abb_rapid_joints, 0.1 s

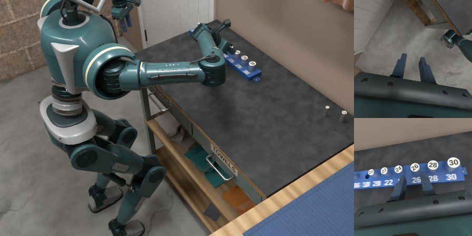R joints 90 35 -100 100 -136 61 -106, 603 -116 885, 71 8 -70, 11 -99 0, 32. L joints 94 83 -98 129 84 -83 -14, 350 335 866, 10 0 -100, -86 -51 -8, 30. Torso joints 314. Base. Camera -279 -1203 1884, 34 62 -71, 84 -54 -6
T_ROB_R: MoveAbsJ [89.8,35.2,-100.0,100.3,-136.0,61.1,-105.5], vmax, fine, tool0;
T_ROB_R: g_MoveTo 32.2;
T_ROB_L: MoveAbsJ [93.9,83.5,-97.6,128.8,84.1,-82.8,-13.6], vmax, fine, tool0;
T_ROB_L: g_MoveTo 30.0;
Set_torso [313.8];
Set_base [0.0,0.0,0.0];

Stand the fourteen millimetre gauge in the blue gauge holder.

T_ROB_R: MoveAbsJ [90.3,40.7,-100.1,103.3,-135.7,61.6,-105.7], vmax, fine, tool0;
Set_base [0.2,0.0,0.0];
